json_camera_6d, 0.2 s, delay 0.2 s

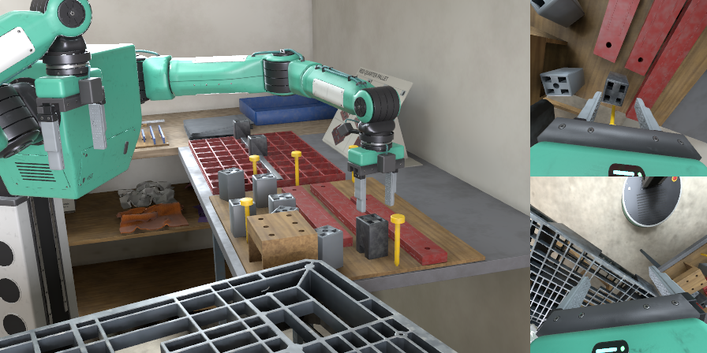R -288 -39 983, 4 95 30, 29 -29 91, 110. L 232 55 1329, 4 95 29, 89 -16 42, 62. Base. Camera 576, -4 -95 -29
{"right": {"position": [-0.288, -0.039, 0.983], "rotation": [-0.956, -0.049, 0.288, 0.289, -0.294, 0.911], "gripper": 0.110}, "left": {"position": [0.232, 0.055, 1.329], "rotation": [-0.453, -0.248, 0.857, 0.891, -0.164, 0.423], "gripper": 0.062}, "base": [0.000, 0.000, 0.000]}

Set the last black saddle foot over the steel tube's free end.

{"right": {"position": [-0.288, -0.040, 0.983], "rotation": [-0.956, -0.048, 0.289, 0.289, -0.293, 0.911], "gripper": 0.110}, "left": {"position": [0.227, 0.062, 1.329], "rotation": [-0.389, -0.260, 0.884, 0.921, -0.146, 0.362], "gripper": 0.062}, "base": [0.000, 0.000, 0.000]}
